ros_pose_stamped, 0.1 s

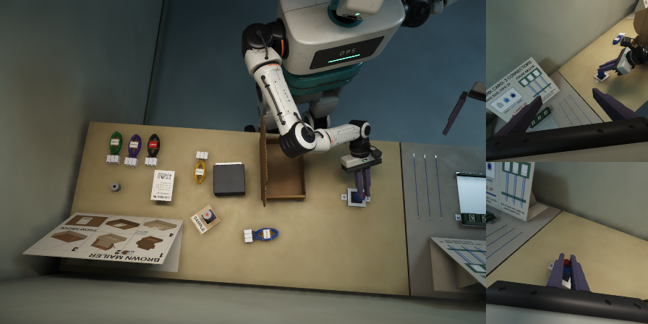R 525 57 90, 78 4 -63, 4 -100 0, 15. L 461 342 319, 65 -42 -64, -69 -68 -26, 128. Base. Camera 601 -433 1256, -25 7 -96, 25 97 1
right_pose: {position: {x: 0.5249, y: 0.0568, z: 0.0900}, orientation: {x: -0.902, y: -0.020, z: -0.432, w: 0.011}}
right_gripper: {position: 0.0147}
left_pose: {position: {x: 0.4608, y: 0.3421, z: 0.3193}, orientation: {x: 0.812, y: -0.400, z: 0.423, w: 0.047}}
left_gripper: {position: 0.1280}
base: {forward: 0.0000, left: 0.0000, turn_left: 0.000}

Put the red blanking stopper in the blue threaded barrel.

right_pose: {position: {x: 0.5250, y: 0.0568, z: 0.0890}, orientation: {x: -0.902, y: -0.020, z: -0.431, w: 0.010}}
right_gripper: {position: 0.0357}
left_pose: {position: {x: 0.4610, y: 0.3422, z: 0.3193}, orientation: {x: 0.812, y: -0.400, z: 0.423, w: 0.047}}
base: {forward: 0.0001, left: -0.0001, turn_left: 0.000}
